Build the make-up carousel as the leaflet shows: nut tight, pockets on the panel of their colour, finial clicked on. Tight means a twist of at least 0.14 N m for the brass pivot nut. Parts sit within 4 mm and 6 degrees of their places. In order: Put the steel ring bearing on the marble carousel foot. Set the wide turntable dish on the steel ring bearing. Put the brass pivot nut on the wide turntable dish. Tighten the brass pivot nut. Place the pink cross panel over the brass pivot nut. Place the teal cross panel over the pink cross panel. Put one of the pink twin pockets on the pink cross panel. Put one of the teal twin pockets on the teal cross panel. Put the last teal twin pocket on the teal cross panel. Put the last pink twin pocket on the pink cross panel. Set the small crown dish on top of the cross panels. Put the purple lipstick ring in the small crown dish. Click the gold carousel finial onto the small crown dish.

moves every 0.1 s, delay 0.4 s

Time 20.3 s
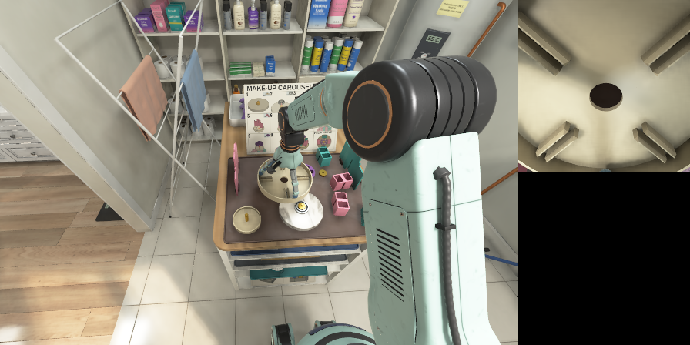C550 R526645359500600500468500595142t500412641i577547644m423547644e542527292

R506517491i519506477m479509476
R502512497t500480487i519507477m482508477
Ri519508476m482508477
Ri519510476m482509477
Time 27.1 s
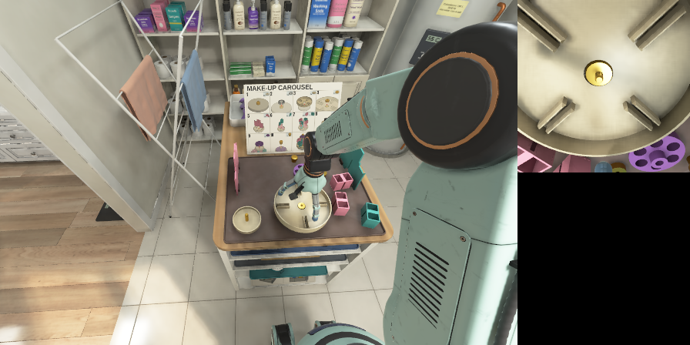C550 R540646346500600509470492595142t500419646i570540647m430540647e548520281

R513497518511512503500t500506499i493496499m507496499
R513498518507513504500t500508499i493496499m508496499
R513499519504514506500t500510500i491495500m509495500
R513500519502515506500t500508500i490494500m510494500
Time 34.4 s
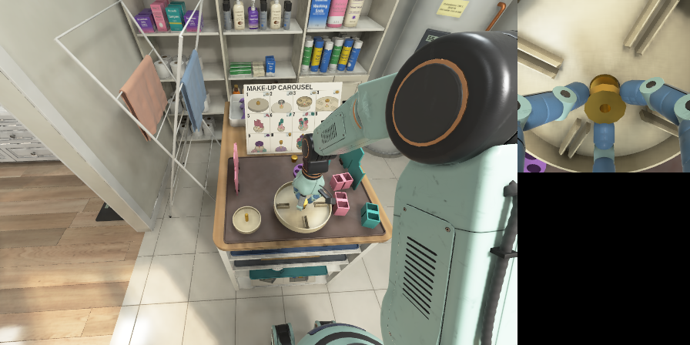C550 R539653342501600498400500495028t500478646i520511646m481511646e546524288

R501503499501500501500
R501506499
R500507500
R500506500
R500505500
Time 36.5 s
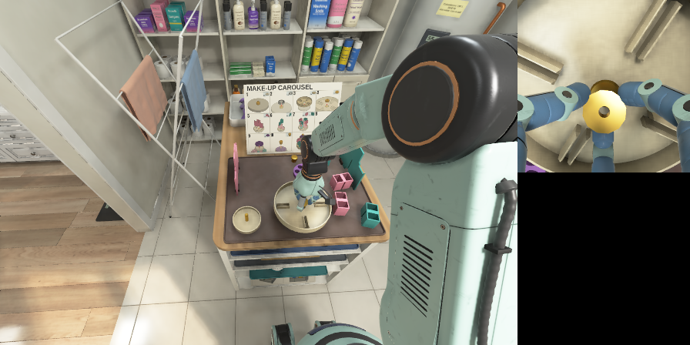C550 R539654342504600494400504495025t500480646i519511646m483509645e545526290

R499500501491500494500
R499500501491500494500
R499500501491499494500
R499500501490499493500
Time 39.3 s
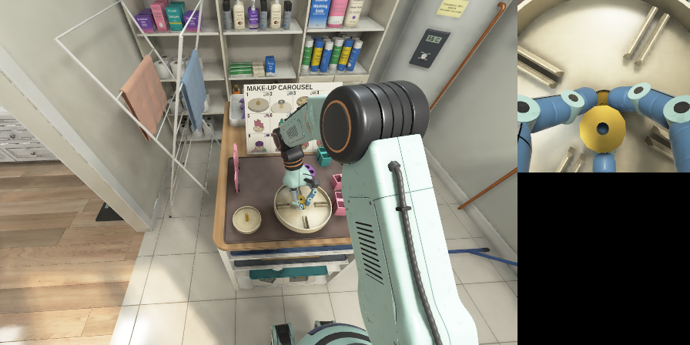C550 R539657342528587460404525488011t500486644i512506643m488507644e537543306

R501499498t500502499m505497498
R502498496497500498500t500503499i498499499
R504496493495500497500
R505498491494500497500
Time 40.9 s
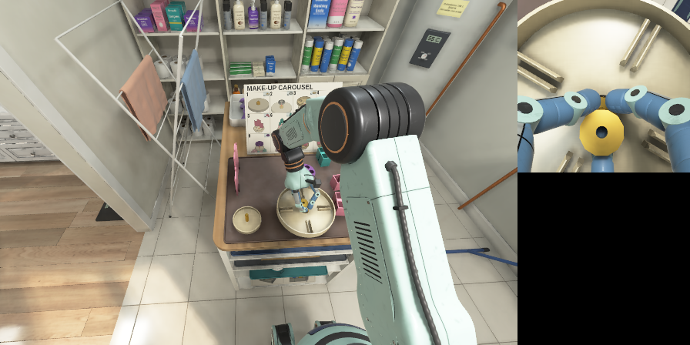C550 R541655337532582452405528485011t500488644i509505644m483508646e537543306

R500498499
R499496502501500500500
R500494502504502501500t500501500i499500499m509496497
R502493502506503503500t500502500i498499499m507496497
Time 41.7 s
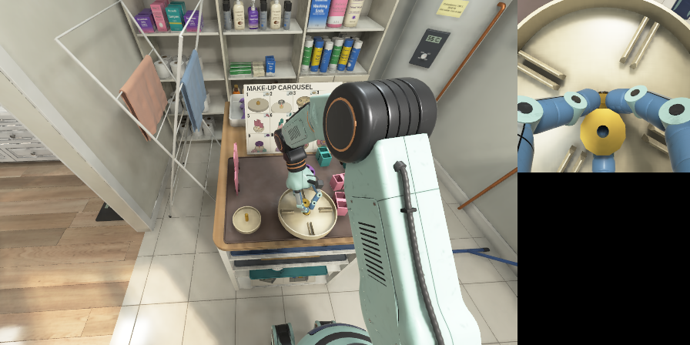C550 R542654337530584455405527488007t500488644i509505644m489506644e538541305

R510500509515507507500i499500500m501499500
R510502509516508508500t500500501i501501501m500500501
R509504507515507507500t500499501i502501502m498501502
R507505505514506506500t500498501
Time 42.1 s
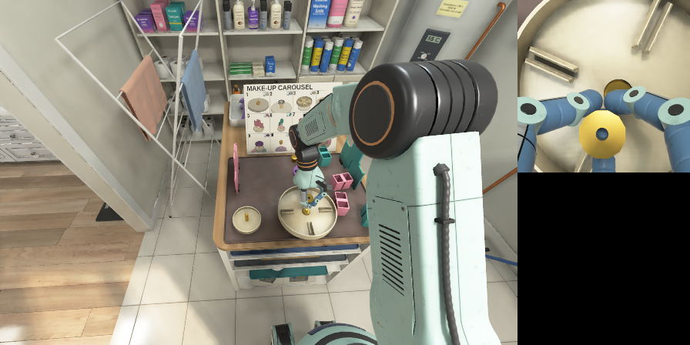C550 R544652340518594470402519501003t500490644i508505643m491505643e543533299

R504506504510505505500i502501501
R503507502507503503500
R502506501t500500501i501501501
R500504500t500500501i501501501m499500501
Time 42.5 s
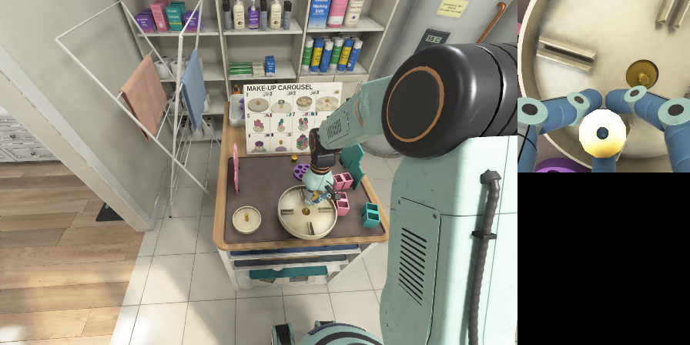C550 R548654345504600493401505516006t500489645i510505645m490506645e549527291

hold
R500501500
Ri501500500
R500500500
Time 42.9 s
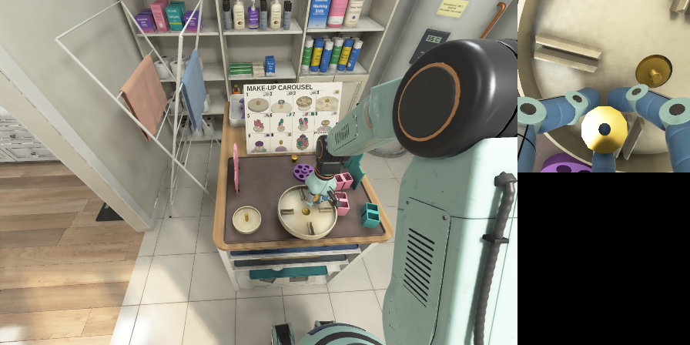C550 R549657345501600499402501519009t500488646i511506646m489506646e551527291

Rt500499500m500500499
Rt500497500i502501500m498501500
Rt500493500i505503500m495503500
Rt500491500i506504500m494504500
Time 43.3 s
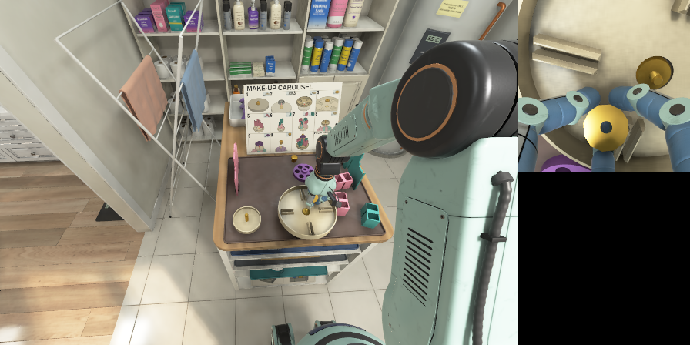C550 R549657345501600499402501519010t500488647i512507646m488506647e551527292

Rm494504500
hold
hold
hold
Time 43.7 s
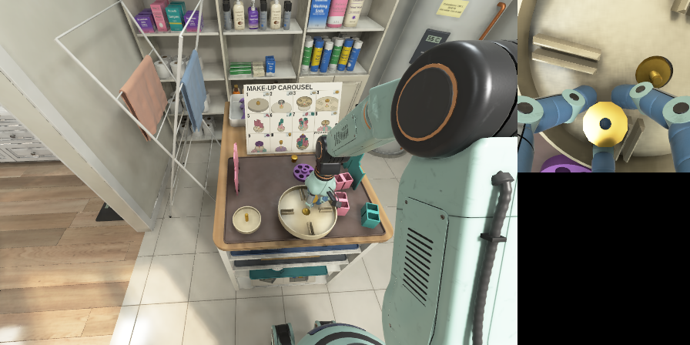C550 R549657345501600499402501519020t500482647i516509646m484509647e551527292

Rt500494500i506503500m495503500
Rt500492500i507504500m494503500
hold
Rt500497500
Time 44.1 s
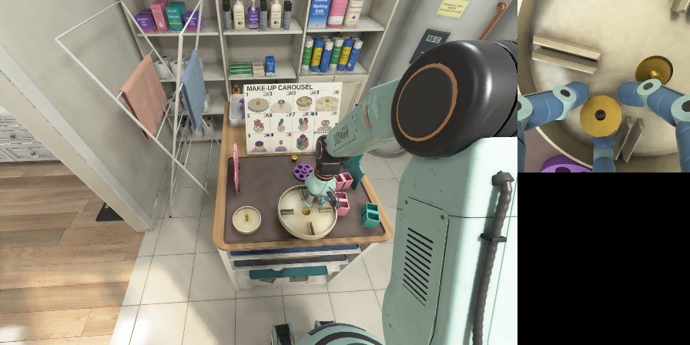C550 R549657345501600499402501519028t500478647i519511646m480511647e551527291

hold
hold
R499500504500497500500
R497500507500494500500t500499500i501501500m499501500
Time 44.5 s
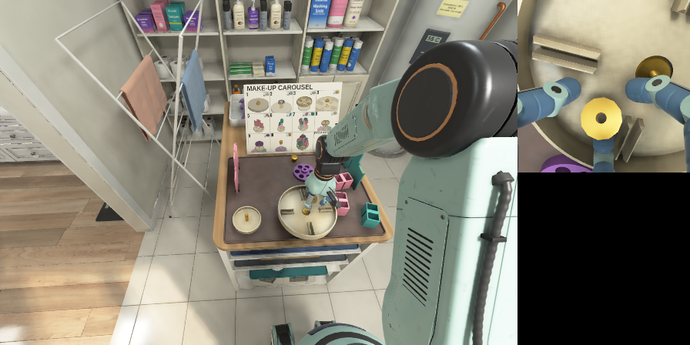C550 R549657345501600499402501519042t500470647i525514646m474514647e551527291

R497500507500493500500
R498500506500494500500i501501500
R499500504t500499500
R500500501500499501500
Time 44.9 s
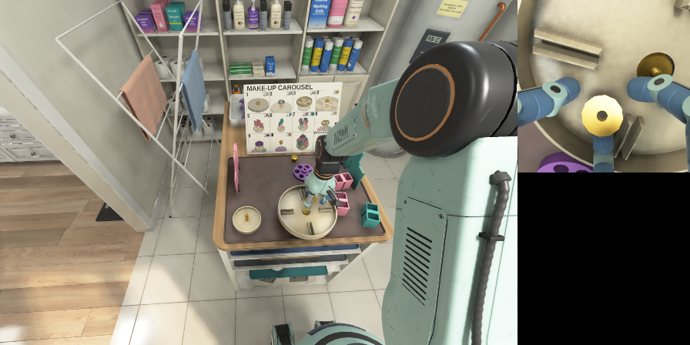C550 R548657347501600499401501514043t500470647i526515646m474515647e550527292

hold
hold
R499500501t500501500m501499499
R498500501t500504499i495497499m506496498
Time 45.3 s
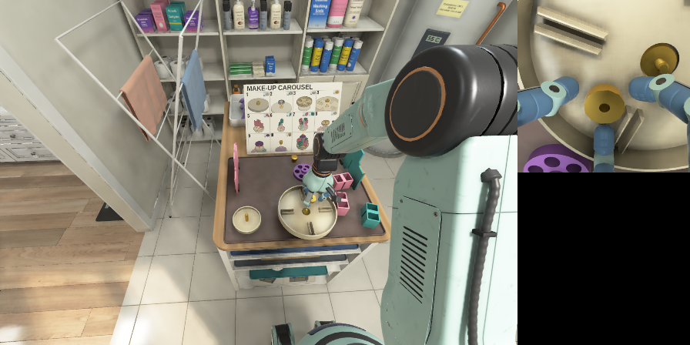C550 R548657349500600499400500509045t500469647i526515646m474515647e550528293

Rt500508498i491495497m510494497
Rt500508498i490494497m510494497
Rt500507498i492495497m508496497
Rt500505499i494497498m506497498
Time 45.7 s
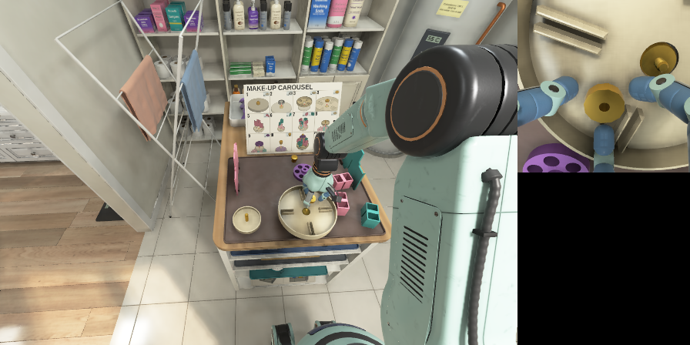C550 R547657349500600499400500509043t500470646i526515646m475514646e550528293

Rt500505499
R500499500
hold
Ri495496498m506497498
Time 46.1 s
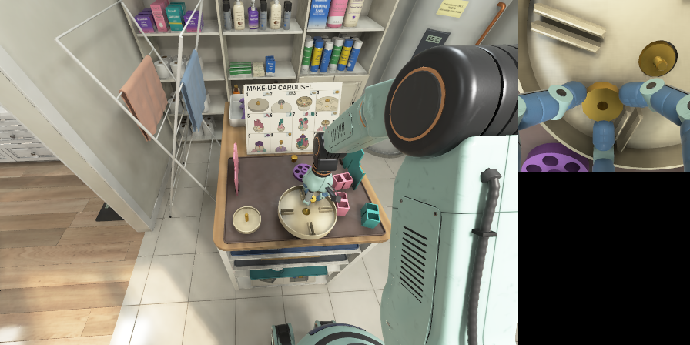C550 R547657349500600499400500509028t500476645i519511644m482510644e550528293

hold
hold
R500497500
R499493499
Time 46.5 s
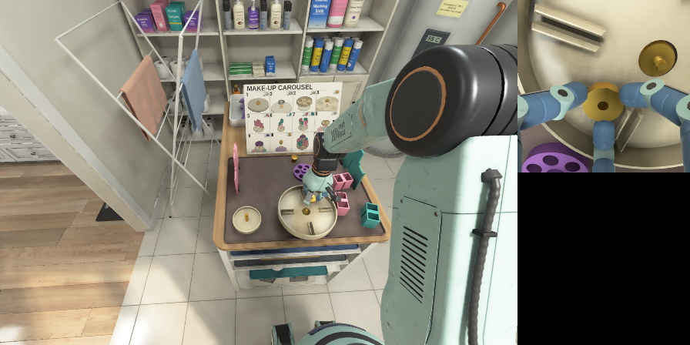C550 R547657349500600499400500509028t500477645i519511644m482511645e550528293

R498490497
R497489493
R493490486i494498498
R490494480
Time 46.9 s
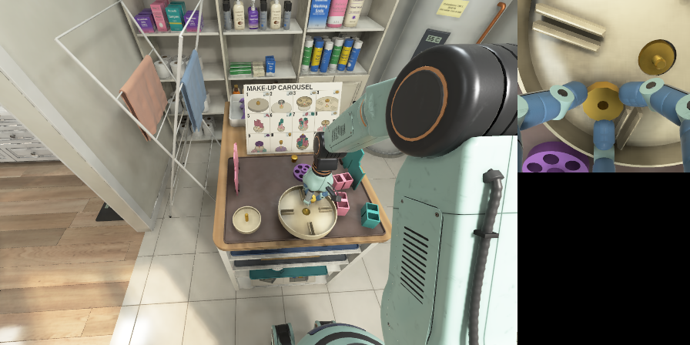C550 R547655349500600499400500509028t500477646i519511645m482511645e550527292

R489498479
R490501481
R493503488i494497498
R496504493
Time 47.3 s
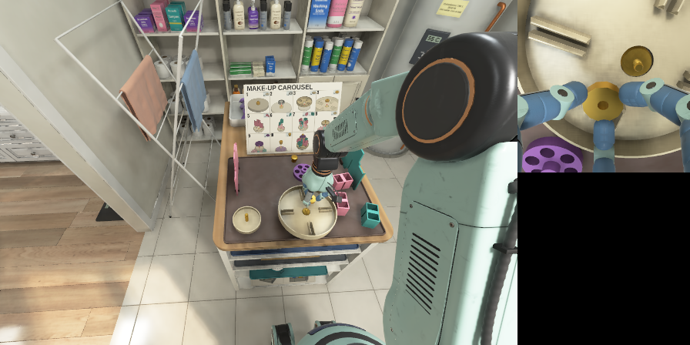C550 R544652343500600499400500509028t500477646i519511645m482511645e549523287

hold
hold
R500500500
hold
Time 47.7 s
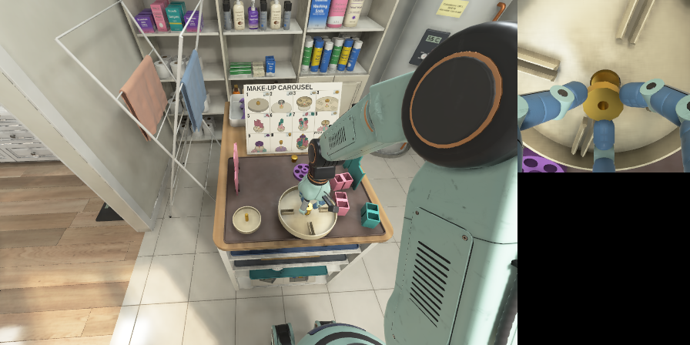C550 R541653337500600499400500509028t500477645i519512645m482511645e548522284

hold
R501501500
R501503500500499500500
R500503500500493500500
R500502500500487500500
R500502500500484500500
R500502500500483500500
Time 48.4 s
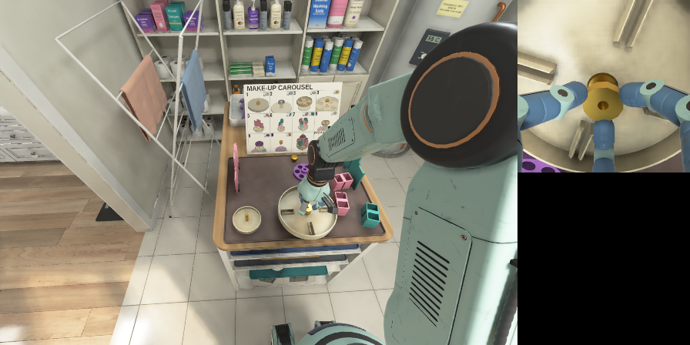C550 R541653337500600499400500509028t500477645i519511645m482511645e548522285

R500501500500482500500
R500501500500482500500
R500502500500485500500
R500502500500489500500
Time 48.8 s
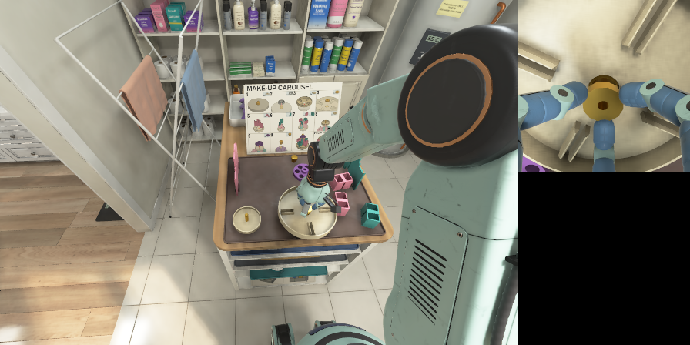C550 R541654337500600499401500489028t500477645i519512645m482511645e548522286

R500502500500494500500
R500502500
hold
R500501500
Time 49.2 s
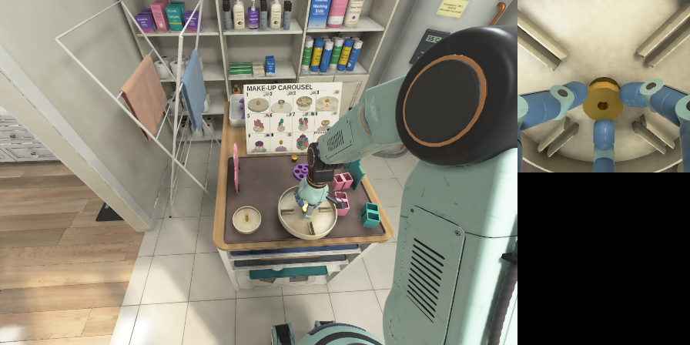C550 R541655337500600499406500465028t500477645i519511645m482511645e548523286

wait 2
R500501500500524500500
R500501500501548500500i495497498m505497498
R500501499500556500500t500503499
R500501499500557500500
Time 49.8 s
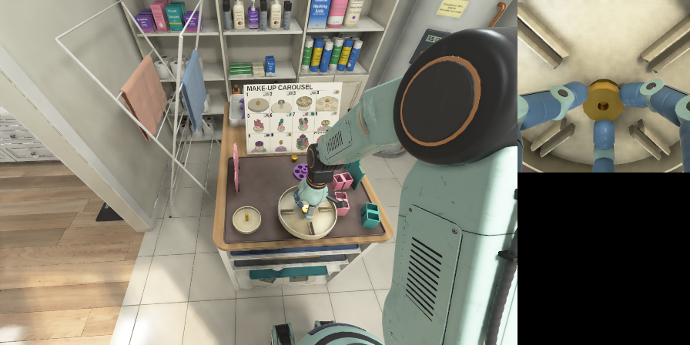C550 R541656337500600499408500462028t500477645i519512645m482511645e548523287

R500501498500556500500
R500501498500556500500m504497498
R500501498500557500500i496498499
R499501498500557500500m505496498
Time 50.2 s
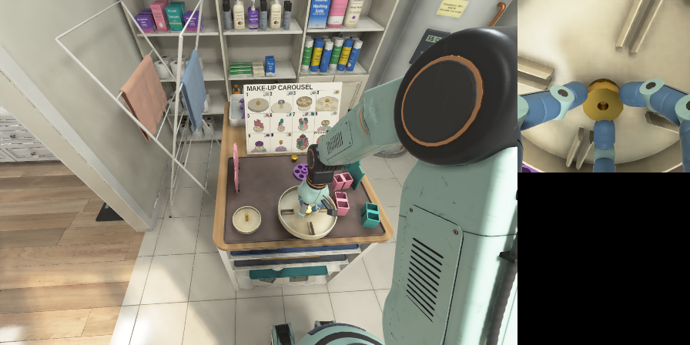C550 R541656337500600499404500528028t500477645i519511645m482511645e548523286

R499501498500556500500
R499501498500557500500
R499501498500557500500m506495497
R498501498500557501500t500502499
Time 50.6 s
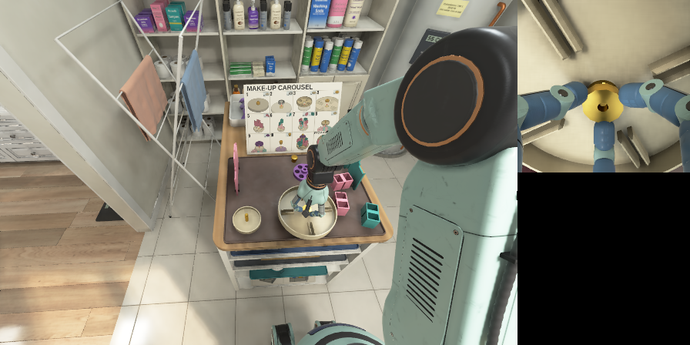C550 R541656337501600500458501591028t500477645i518512645m481512645e547523286

R498501498500555501500
R498501498500555500500m505495497
R498501499500556500500m506494497
R498501499500556500500t500501500i495497498
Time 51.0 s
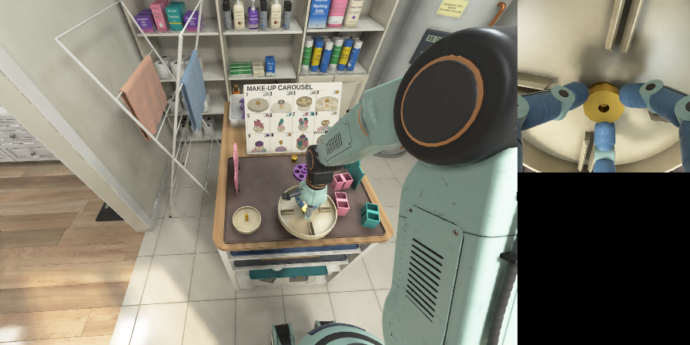C550 R541656337501600500542500591028t500478645i518512645m481512645e547523286

R498501499500556500500m505493498
R498501499500557500500
R498501500500556500500
R498501500500557500500
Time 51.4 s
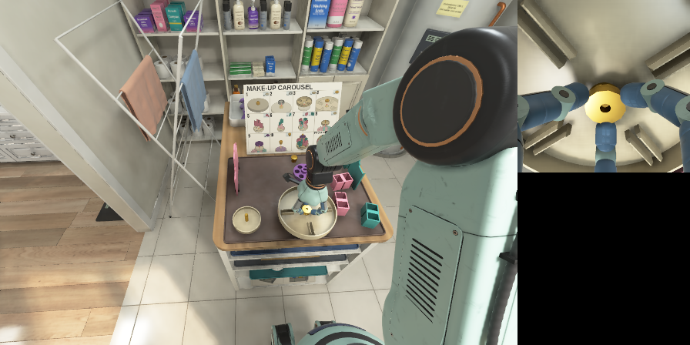C550 R541656337501600499596499529029t500478645i519513645m481513645e547523286

R498501501501556500500i494496497
R498501501501552500500m504495498
R498501501500531501500i493497497
R498501501500512501500m503496498
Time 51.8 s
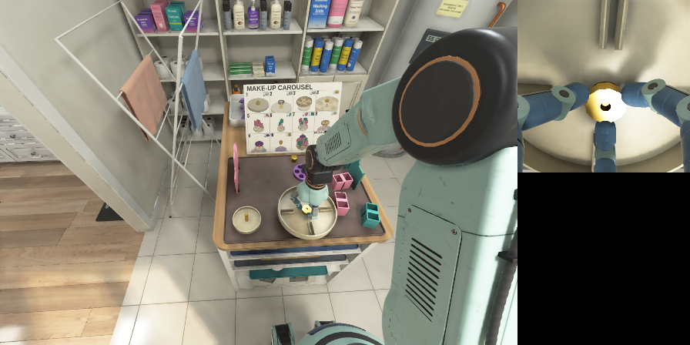C550 R541656337501600499584498445028t500478645i520513645m482512645e547523287

R499500501500502500500i493497498
hold
R498501501i495497498m503497499
Rt500501500i498499500m501499500
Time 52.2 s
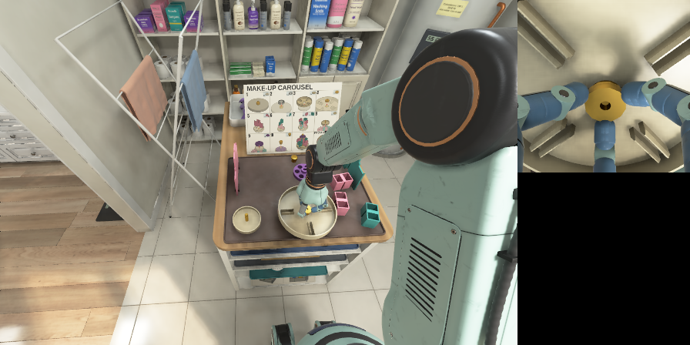C550 R541656337500600499538499407028t500478645i520513645m483511645e547523287

Rt500499500i501501500m499501500
Rt500496500i503502500m497502500
hold
hold
R500500499500496500500
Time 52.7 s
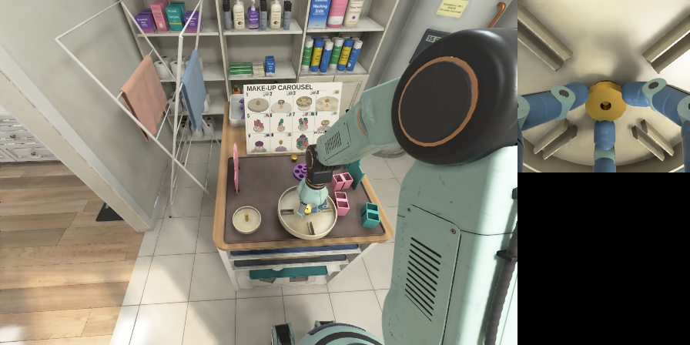C550 R541656337501600499537499407029t500478646i521513645m482511645e547523287

R501500498500476500500
R502500497500454500500t500499500m498501500
R501500498500446500500t500498501i501499501m497501501
R500499499500444500500t500497501i501500501m496501501
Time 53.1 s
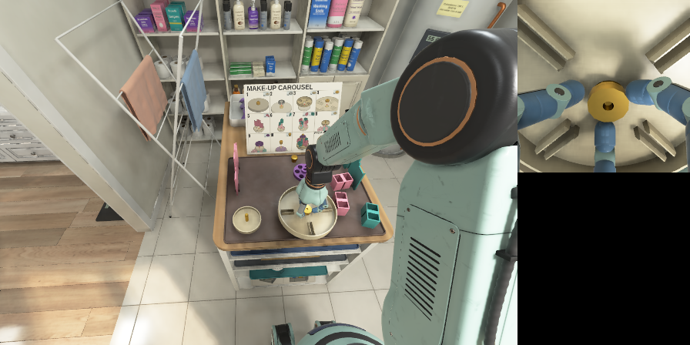C550 R541656337501600499538499407036t500474646i523515645m480513645e547523287

R500500500500444500500i502500501
R500500500499443500500
R500500500499443500500m498501501
R500500500500443500500
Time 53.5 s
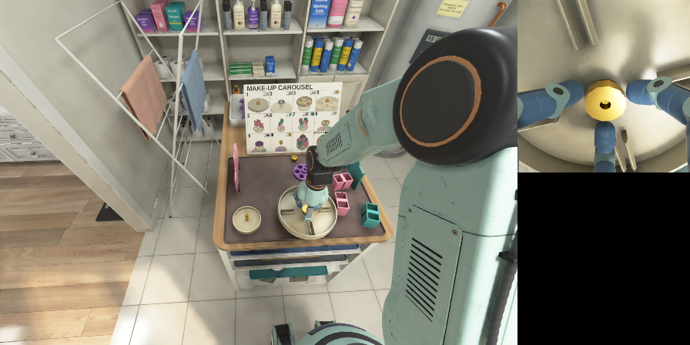C550 R541656336501600499587499450038t500473646i524515646m478514645e547523286

R500500500500443500500
R500500500499443500500
R500500500499445500500
R500500500500445501500
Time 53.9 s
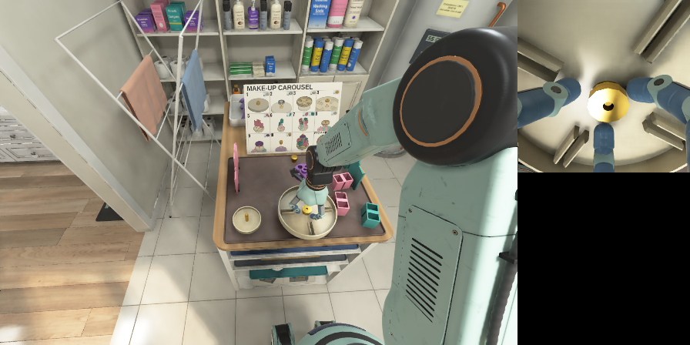C550 R541656336501600499594500534042t500471646i525515646m475514646e547523286

R500500500500444501500
R501500500500444500500
R500500501500444499500
R500500501500444500500
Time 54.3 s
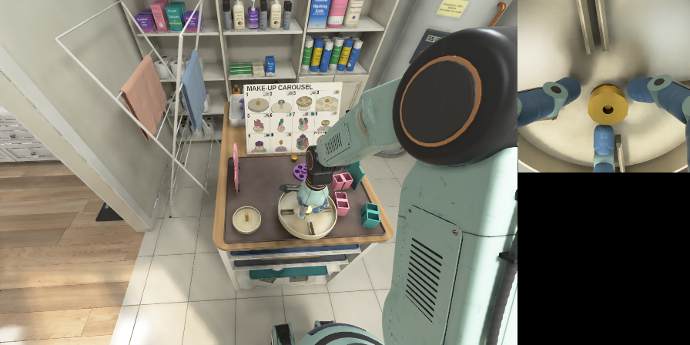C550 R541656336501600499536501593042t500471646i525515646m475515647e547523286

R500500500499444500500
R500500500499444500500
R500500500500444500500
R500500499500444500500
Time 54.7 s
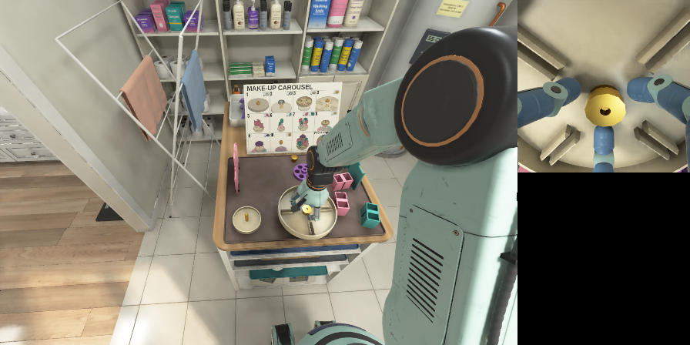C550 R541656336501600499452501588042t500471646i525515646m475515647e547523286

R500500499500444500500
R500500500500444500500
R500500500500444500500
R500500500500447500500
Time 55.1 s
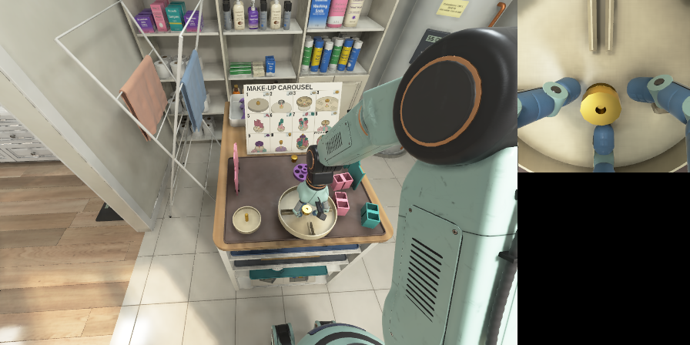C550 R541656336500600499405501532042t500471646i525515646m475515647e547523286

R500500500500457500500
R500500500500470500500t500506500i496497500m505497500
R500500500500484500500t500512500i490494500m510494500
Rt500512500m511494500
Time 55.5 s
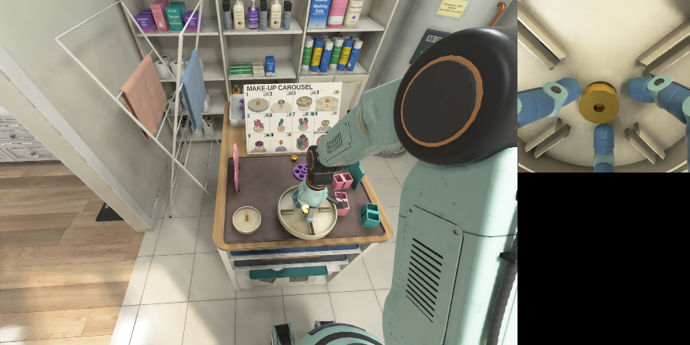C550 R541656336500600499420499441042t500471646i525515646m475515647e547523286

Rt500501499i495498500m504497499
Rt500503497i499499498m502499497
Rt500506496i495497496m506496495
R500500500500504500500i496497497m505497497
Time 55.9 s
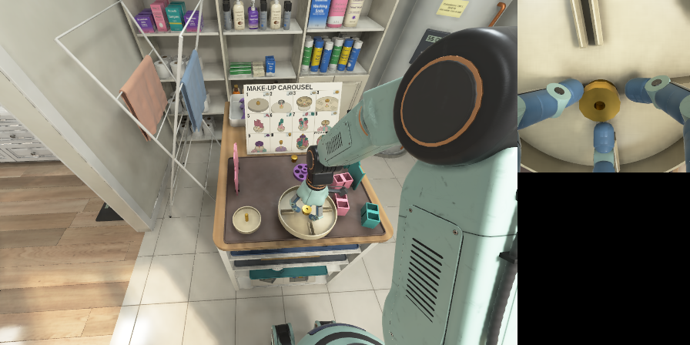C550 R541656336500600499448499415031t500475648i520512647m480512647e547523286

R500500500500523500500t500509497i495497498m506497498
R500500499500543500500
R500500499500553500500m505496498
R500500499500554500500m505495498
